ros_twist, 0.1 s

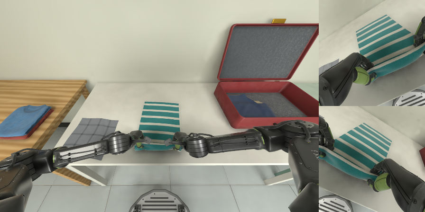R 367 -82 35, -9 21 -97, 100 -1 -9, 8, tips 16 39 123, 21 61 126, 4 61 125, -13 57 122, -28 58 109. L 377 94 34, -10 -20 -97, -100 0 10, 5, tips 17 -40 123, 21 -60 125, 5 -60 124, -12 -57 122, -28 -58 109. Base. Head 0 46. Camera 103 0 625, 69 0 -72, 0 -100 0

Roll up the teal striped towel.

right_twist: {linear: {x: -0.029, y: 0.002, z: 0.018}, angular: {x: 0.01, y: 0.60, z: 0.00}}
right_gripper: {position: 0.000}
right_thumb: {thumb_x: -0.003, thumb_y: -0.015, thumb_z: 0.007}
right_index: {index_x: -0.005, index_y: 0.010, index_z: 0.005}
right_middle: {middle_x: 0.000, middle_y: 0.000, middle_z: 0.000}
right_ring: {ring_x: 0.000, ring_y: 0.000, ring_z: 0.000}
right_little: {little_x: 0.000, little_y: 0.000, little_z: 0.000}
left_twist: {linear: {x: -0.043, y: 0.002, z: 0.013}, angular: {x: -0.01, y: 0.60, z: 0.00}}
left_gripper: {position: 0.000}
left_thumb: {thumb_x: -0.001, thumb_y: 0.029, thumb_z: 0.012}
left_index: {index_x: 0.005, index_y: -0.014, index_z: 0.005}
left_middle: {middle_x: 0.000, middle_y: -0.016, middle_z: 0.011}
left_ring: {ring_x: 0.000, ring_y: 0.000, ring_z: 0.000}
left_little: {little_x: 0.000, little_y: 0.000, little_z: 0.000}
cmd_vel: {linear: {x: 0.000, y: 0.000}, angular: {z: 0.00}}
head: {pan: 0.00, tilt: 0.00}
